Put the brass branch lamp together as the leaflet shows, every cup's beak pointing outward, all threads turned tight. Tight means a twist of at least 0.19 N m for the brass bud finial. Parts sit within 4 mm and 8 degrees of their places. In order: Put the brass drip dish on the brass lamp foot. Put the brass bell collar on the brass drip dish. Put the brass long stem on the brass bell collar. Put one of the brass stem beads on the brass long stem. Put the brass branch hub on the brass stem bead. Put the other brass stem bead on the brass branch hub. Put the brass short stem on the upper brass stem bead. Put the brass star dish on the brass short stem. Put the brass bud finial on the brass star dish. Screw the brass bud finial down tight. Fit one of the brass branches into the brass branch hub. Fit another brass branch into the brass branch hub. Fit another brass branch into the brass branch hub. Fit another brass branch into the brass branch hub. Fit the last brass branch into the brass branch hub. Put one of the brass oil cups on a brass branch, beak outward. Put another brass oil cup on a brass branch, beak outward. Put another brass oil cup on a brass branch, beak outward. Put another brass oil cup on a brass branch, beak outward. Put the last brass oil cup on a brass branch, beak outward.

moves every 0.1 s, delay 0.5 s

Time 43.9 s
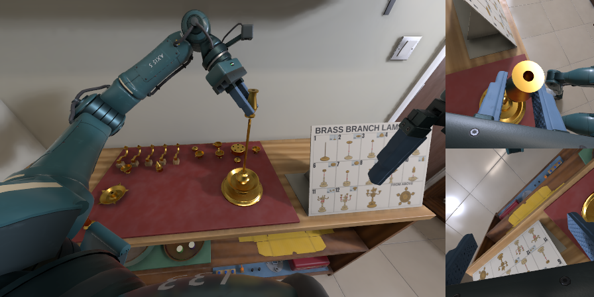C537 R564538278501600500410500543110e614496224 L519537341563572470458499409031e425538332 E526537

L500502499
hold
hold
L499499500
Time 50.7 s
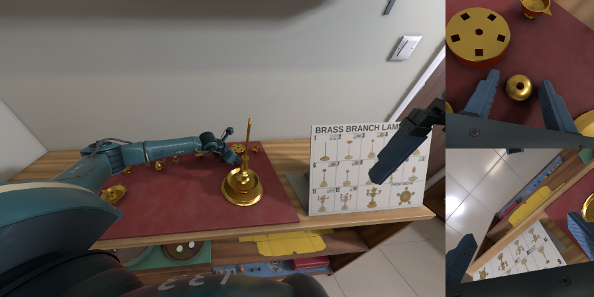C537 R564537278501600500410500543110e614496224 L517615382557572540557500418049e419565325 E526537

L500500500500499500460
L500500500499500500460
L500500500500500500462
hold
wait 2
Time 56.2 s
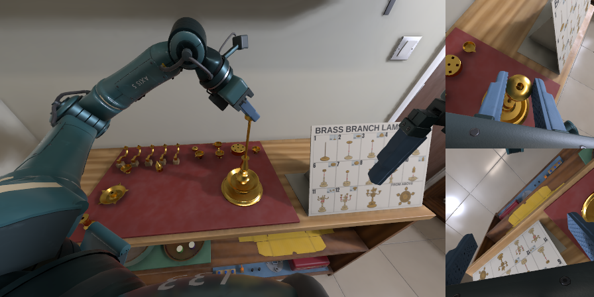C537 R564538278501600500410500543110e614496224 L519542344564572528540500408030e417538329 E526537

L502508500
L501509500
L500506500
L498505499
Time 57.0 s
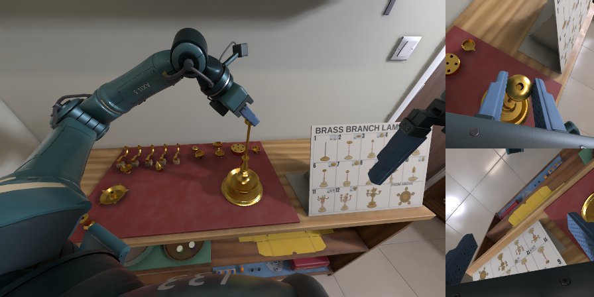C537 R564538278501600500410500543110e614496224 L519544344564572528540500408030e417539329 E526537

hold
hold
L500514499
L500530500e489509495
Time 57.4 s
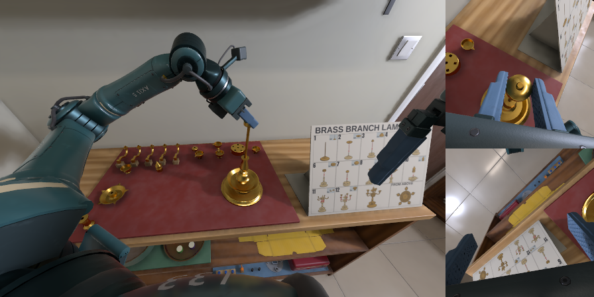C537 R564538278501600500410500543110e614496224 L519546344564572527539500408030e415540328 E526537

L500541500e489515494
L500544499e490517494
L500545499
L500541499
L500528499
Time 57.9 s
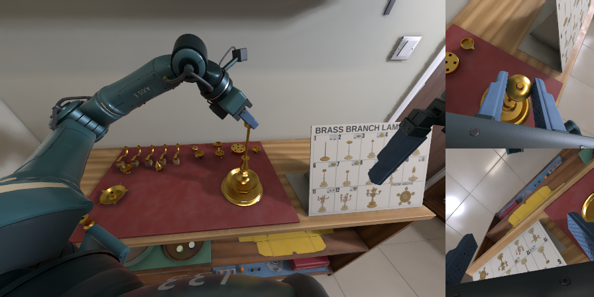C537 R564538278501600500410500543110e614496224 L519551344564572527539500408030e414542327 E526537

L500515499
L500506499
hold
L500503499499500500500
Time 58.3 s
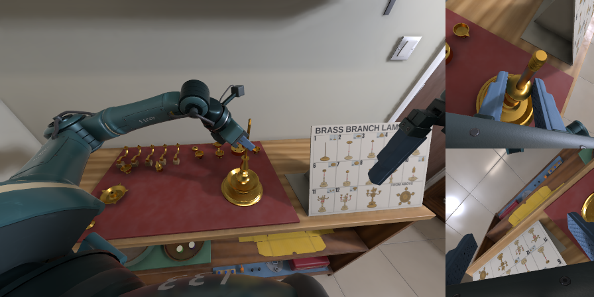C537 R564538278501600500410500543110e614496224 L519570344563572528539501408030e410549325 E526537

hold
hold
L500503499499501501517
hold
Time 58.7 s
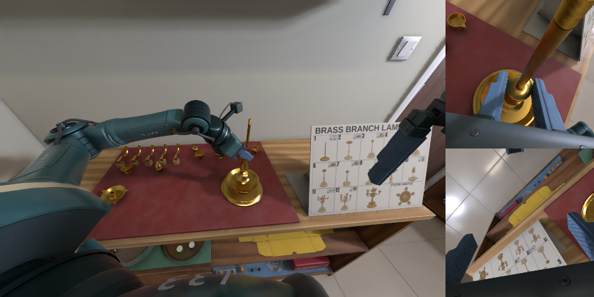C537 R564538278501600500410500543110e614496224 L519575344564572528539501408030e410551324 E526537

hold
hold
hold
hold
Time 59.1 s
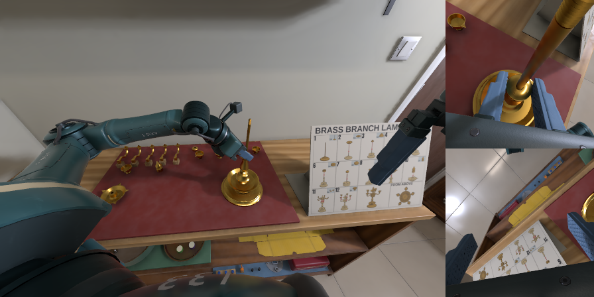C537 R564538278501600500410500543110e614496224 L519575344564571528539500408030e409551324 E526537

L494496498
L488492495
L484489493
L483488494500499500500
L483490496
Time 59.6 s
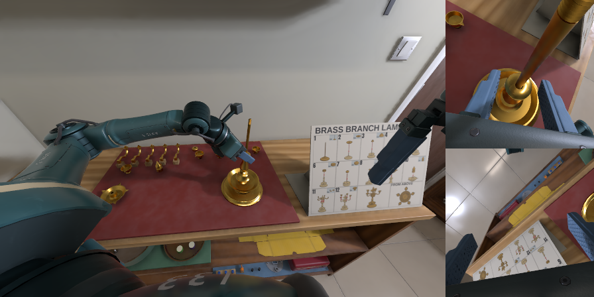C537 R564538278501600500410500543110e614496224 L519576344564572527539500408047e410551324 E526537

L483492501499500501500
L483499516499499503500
L483506531499499504540
L485513541499499503540
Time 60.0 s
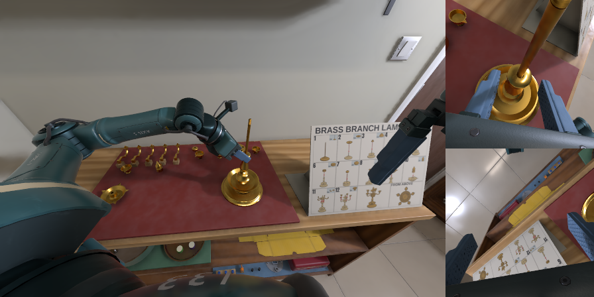C537 R564538278501600500410500543110e614496224 L513572342564572527539500408047e404548321 E526537

L488516546499499502540
L494520547499499503532
L500523547499499503500
L506526545499499502500e523509515
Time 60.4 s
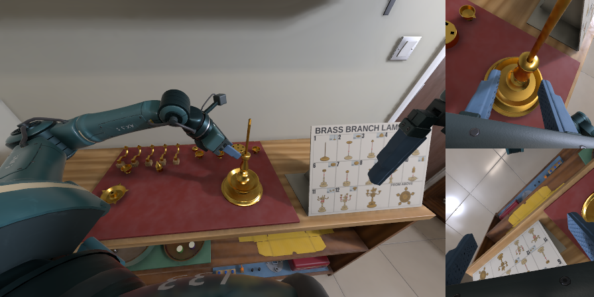C537 R564538278501600500410500543110e614496224 L506571346561574527540500408047e399547317 E526537

L512528543500499502500e528508517
L517528541500498502500
L520528540500498502500
L522527540500499502500
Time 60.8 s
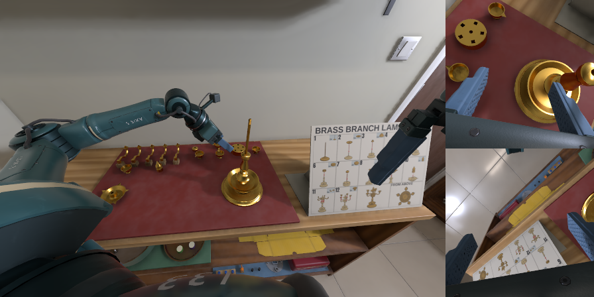C537 R564538278501600501410500543110e614496224 L502578366558577526541500409083e404550320 E526537

L522525538500499502500
L519520530
L514513522501499501500
L508506512
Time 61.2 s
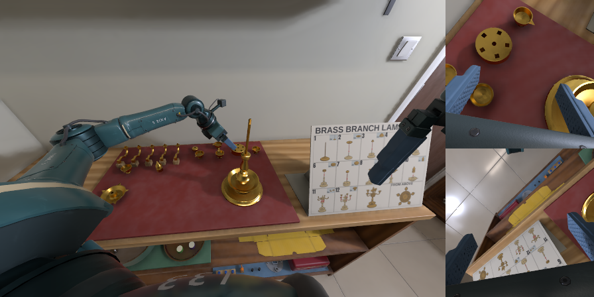C537 R564538278501600501410500543110e614496224 L507591384555579525543499410092e417555328 E526537

hold
hold
L500500500
L500502500
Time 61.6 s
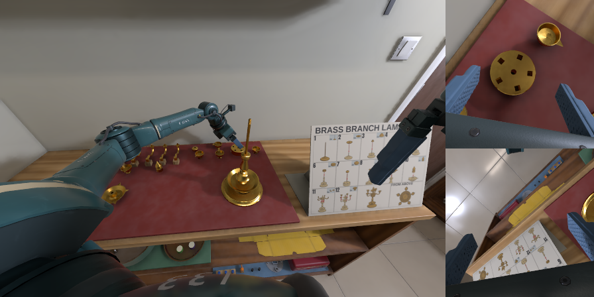C537 R564538278501600500410500543110e614496224 L515600398554581525543499410092e431558332 E526537

L501510499
L503519498
L504522499
L504521500
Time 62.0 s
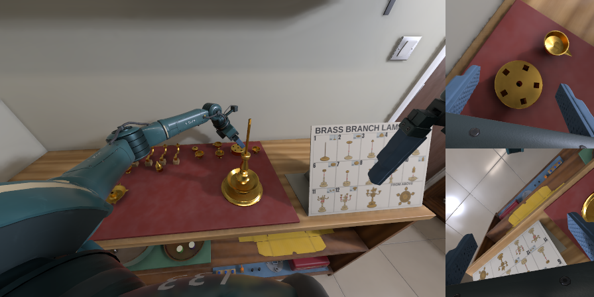C537 R564538278501600500410500543110e614496224 L517602401553581526544500410092e435558333 E526537

L504518501
L503513502
L502507501
hold
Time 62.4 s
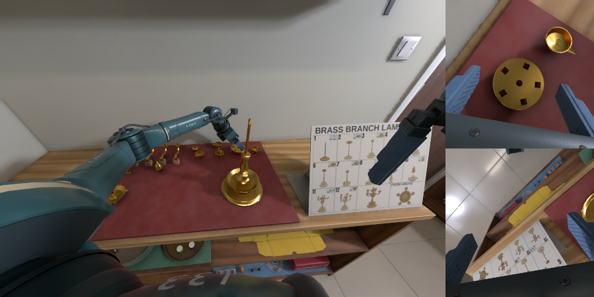C537 R564538278501600500410500543110e614496224 L518608400553581526544500410092e436561332 E526537

hold
hold
L499500500500500500460
L500500500500500500460
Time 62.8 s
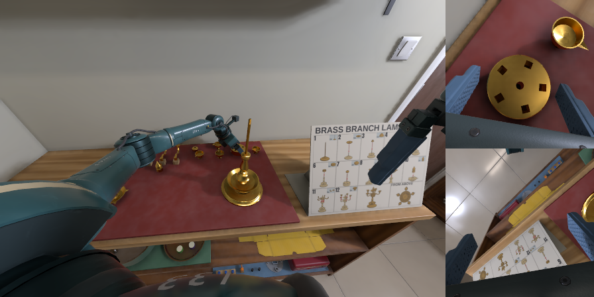C537 R564538278501600500410500543110e614496224 L519615401553581526544500410092e438563332 E526537

L500500500500500500460
L500500500500500500460
L500500500500500500460
L500500500500500500490
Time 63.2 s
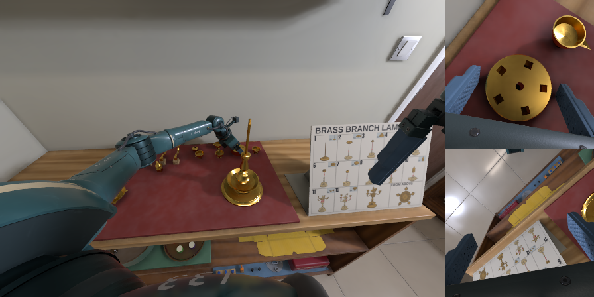C537 R564538278501600500410500543110e614496224 L519615400553581526544500410092e438563332 E526537

L500500500500500500490
L500500500500500500490
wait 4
L500491500
L500481500
L500466497
L498455492501499499500
L496450487
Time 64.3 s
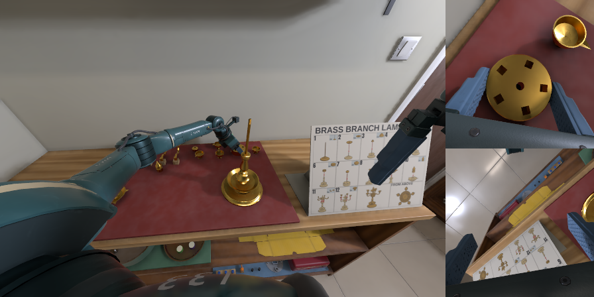C537 R564538278501600500410500543110e614496224 L519615400553581526544500410072e438563332 E526537

L496449483500499499500
L497449480
L497449478500499499500
L496450476500498500500
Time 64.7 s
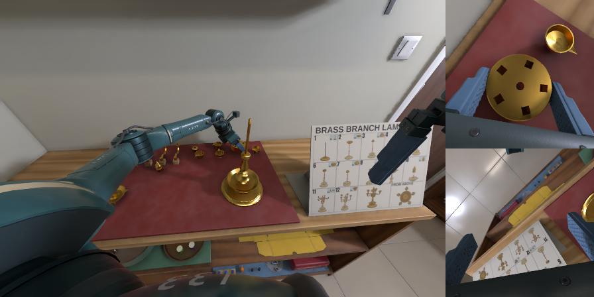C537 R564538278501600500410500543110e614496224 L519606399552581526544500410072e437560332 E526537

L496450474500498500500
L497451473500498499500
L497452473e491480498
L497453472500498499500e494478498
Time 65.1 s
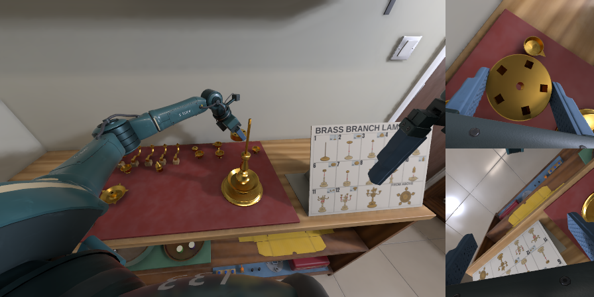C537 R564538278501600500410500543110e614496224 L517582390552581527546500411072e428550332 E526537

L497453470501498499500
L498454468501498500500
L499456466500497500500
L501462462500497499500
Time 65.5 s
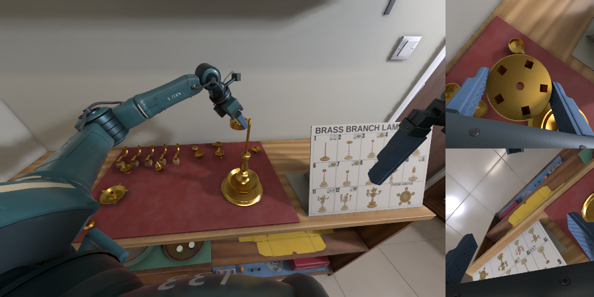C537 R564538278501600500410500543110e614496224 L516565381551581528548500412072e424545331 E526537

L502468457500497499500
L503476452500497500500
L504483450500497500500
L505489449500498499500
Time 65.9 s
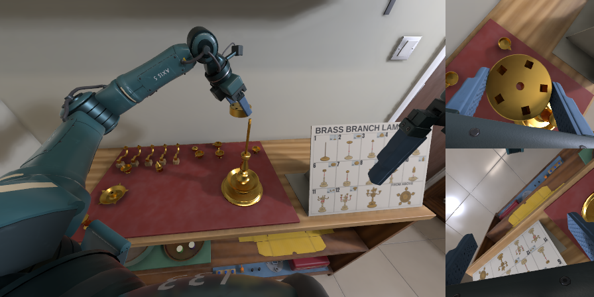C537 R564538278501600500410500543110e614496224 L515545367550581530551501414072e422536331 E526537

L505493450500498499500
L505497459e508487500
L504498471500499500500
L502498485
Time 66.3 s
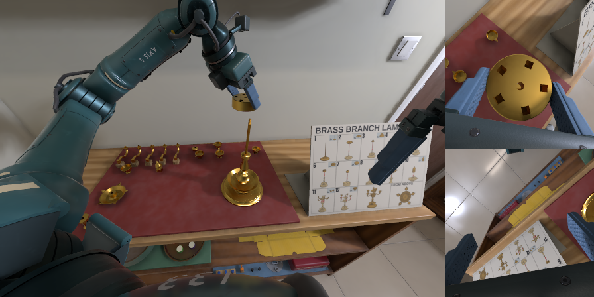C537 R564538278501600500410500543110e614496224 L515534348548581532555500416072e423529330 E526537

L500498495
L499498499500500499500
hold
hold
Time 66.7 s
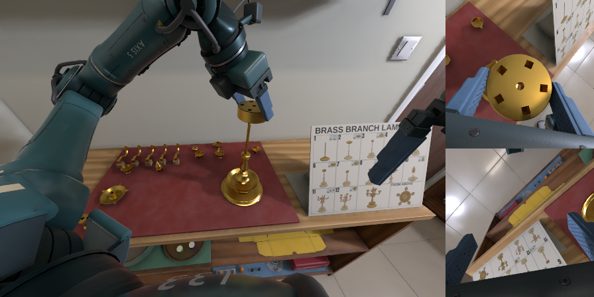C537 R564538278501600500410500543110e614496224 L518532329548581534557500418072e427524331 E526537

hold
hold
hold
hold
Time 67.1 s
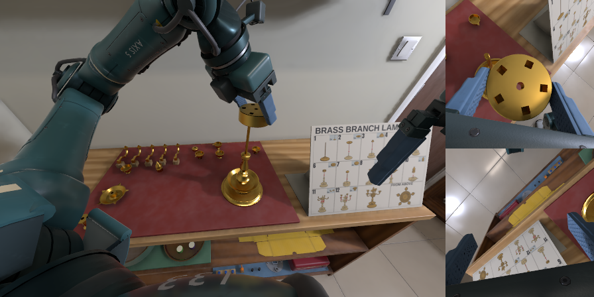C537 R564538278501600500410500543110e614496224 L518532327548581534558500418072e428522330 E526537

hold
hold
L501497499
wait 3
L499499507
L500500516
L500502522500499500500
L500504524
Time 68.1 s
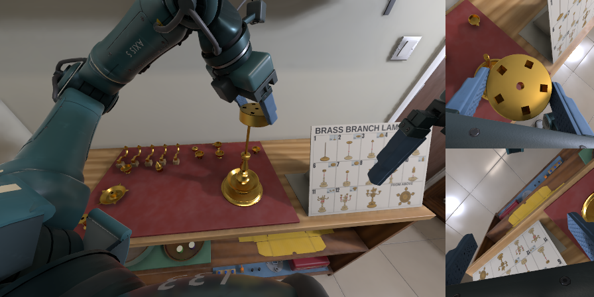C537 R564538278501600500410500543110e614496224 L518532327548581534558500418072e428522331 E526537

L500505523501499499500
L500505520501499499500
L499506515
L500506509
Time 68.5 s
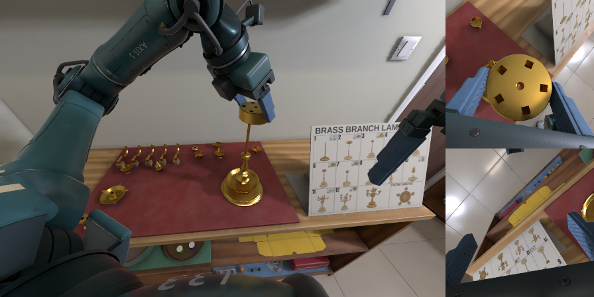C537 R564538278501600500410500543110e614496224 L518533333548581534558500419072e427524331 E526537

L500505504
L499503501
L499502499
L500502499
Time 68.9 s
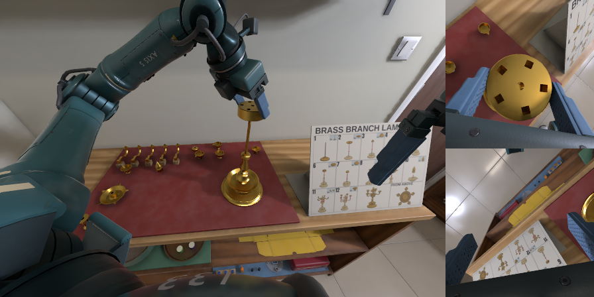C537 R564538278501600500410500543110e614496224 L518536341547581535559500419072e426527331 E526537

L500502499
L500502499
hold
L499498498
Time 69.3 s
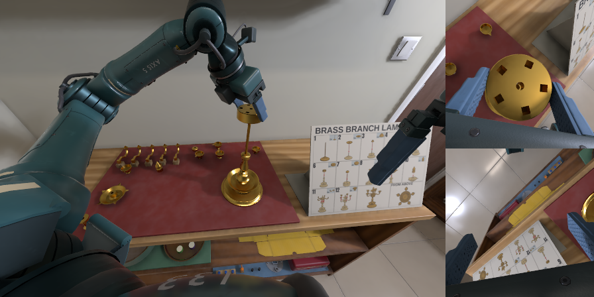C537 R564538278501600500410500543110e614496224 L518540343547581535559500419072e425529331 E526537

hold
hold
L500502499
L501506500
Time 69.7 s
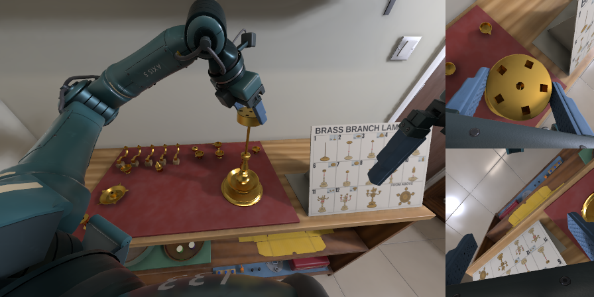C537 R564538278501600500410500543110e614496224 L519541343547581535559500419072e425530331 E526537

L500507500
L499504499
L497503497
L496503496
L498503497
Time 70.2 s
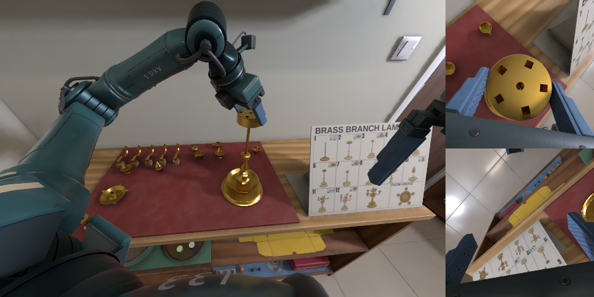C537 R564538278501600500410500543110e614496224 L519543343547581535559500419072e424531331 E526537

L499503498
hold
hold
L498500500
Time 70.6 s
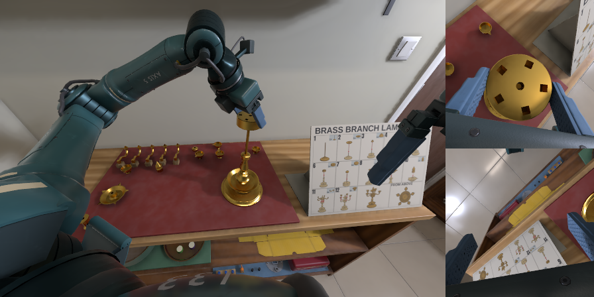C537 R564538278501600500410500543110e614496224 L518544343548580536559500420072e423532331 E526537

L497498501
L498499501
L498500500
L499501499
L500501498
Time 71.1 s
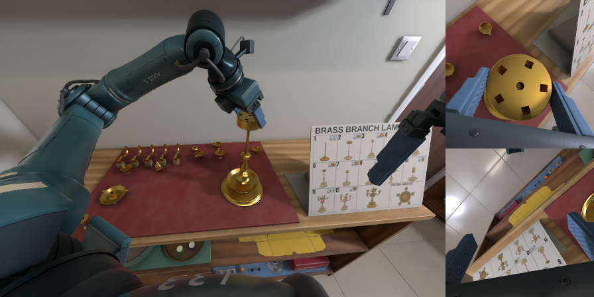C537 R564538278501600500410500543110e614496224 L518544344548580536559500419072e423532331 E526537

L501501497
L501502496
L501502495
hold
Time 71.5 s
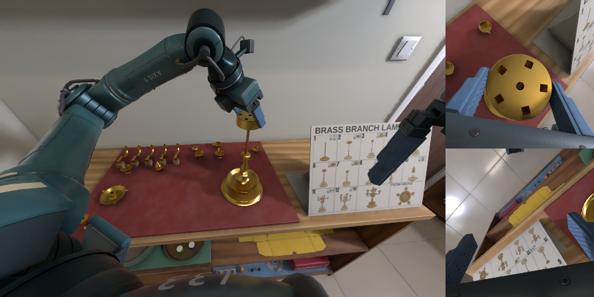C537 R564538278501600500410500543110e614496224 L518544344548580535559500419072e423532331 E526537

L501502497
L499498498
hold
hold
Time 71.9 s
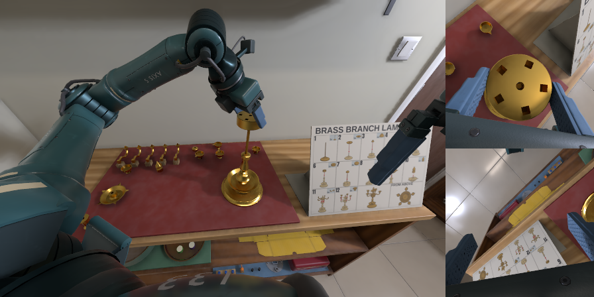C537 R564538278501600500410500543110e614496224 L518544343548580536560501420072e424532331 E526537

L499497498
hold
L499499498
L499510498
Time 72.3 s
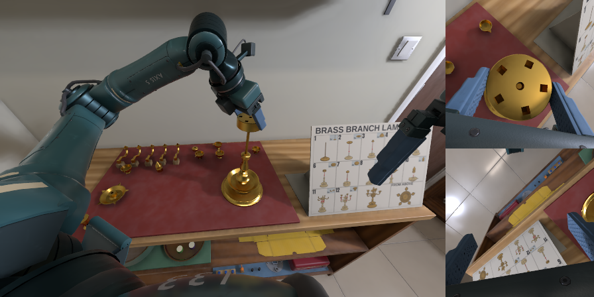C537 R564538278501600500410500543110e614496224 L518545343547581535559500420072e424532331 E526537

L499523498
L499533498
L499536498e490514497
L499536498
L499530498
L499520498
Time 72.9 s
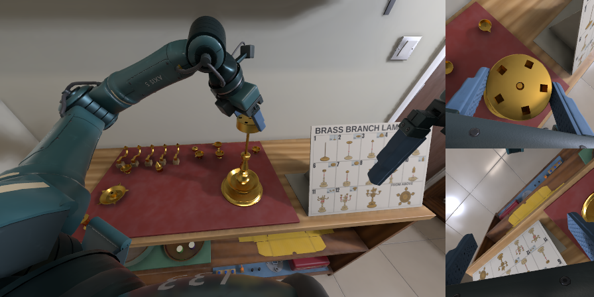C537 R564538278501600500410500543110e614496224 L518548343547581535559500420072e423533331 E526537

L499511498
L499503498
hold
L499500498499500500500
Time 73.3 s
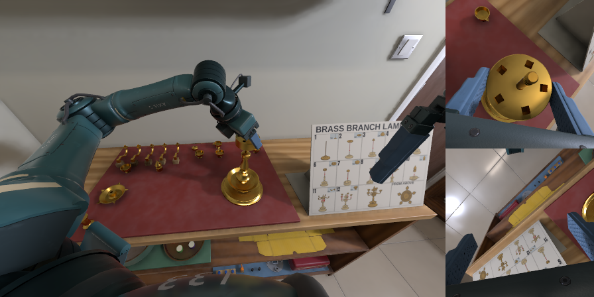C537 R564537278501600500410500543110e614495224 L518564344547581536559501420072e419540330 E526537

hold
hold
L499502498500501500516
hold
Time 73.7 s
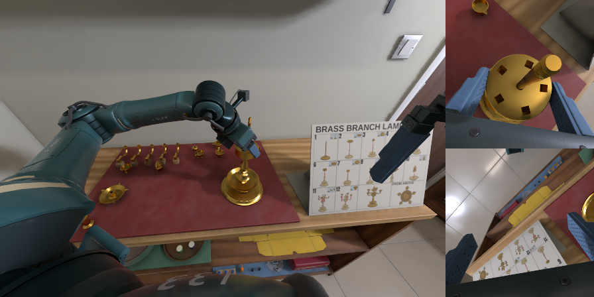C537 R564537278501600500410500543110e614495224 L518569344547580536560501420072e419542329 E526537

hold
hold
hold
hold
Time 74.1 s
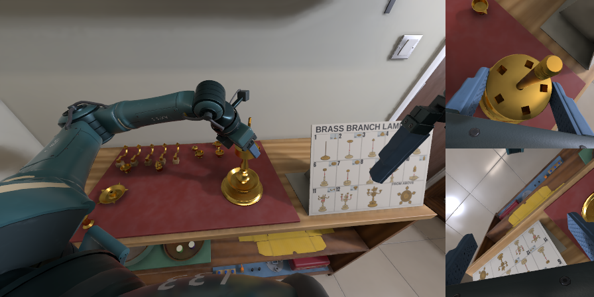C537 R564537278501600500410500543110e614496224 L518569344548581535560500420072e419542329 E526537

hold
hold
L501501501
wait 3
L495495496
